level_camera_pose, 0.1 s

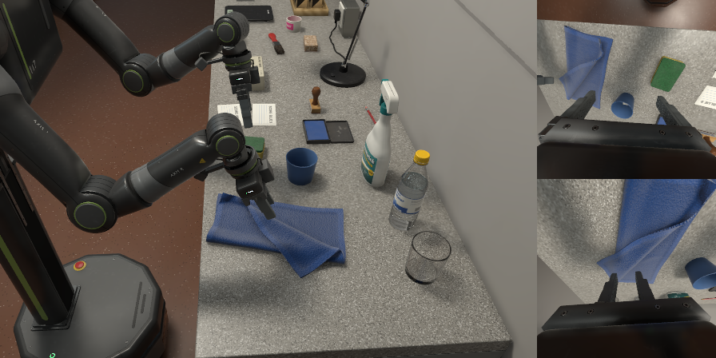R 13 680 671, 40 92 2, -9 2 100, 31. L -41 622 939, 17 96 -23, -5 24 97, 110. Camera 1716, 1 67 75, 100 -2 0
R503670418540592502491502600031 L490655485517596477495524597110

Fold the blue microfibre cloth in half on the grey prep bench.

R509669411529596500500500600031 L490655485518595475495526596110
